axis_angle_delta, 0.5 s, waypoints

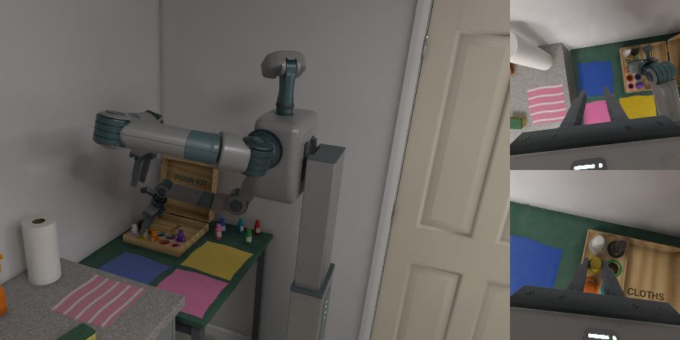R 730 -108 77, 43 1 -90, 4 -100 0, 30. L 591 125 431, 26 0 -97, -1 -100 0, 42. Base. Camera -364 1467 1073, 31 -89 -34, -93 -35 6

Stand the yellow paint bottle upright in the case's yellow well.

right position: 0.0 0.0 -1.5; gripper: 2.6
left position: 0.0 0.0 0.0
base: 0.0 0.0 0.0
